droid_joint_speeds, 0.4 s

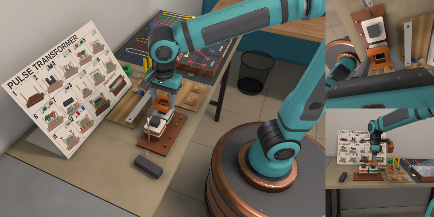R joints 2 -11 120 0 70 117, 526 -18 101, 0 0 -100, 87 -49 0, 55. Camera 575 638 726, -5 -71 -70, -100 8 0

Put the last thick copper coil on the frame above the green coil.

[0.00, 0.01, 0.03, 0.00, -0.03, -0.02, 0.59]
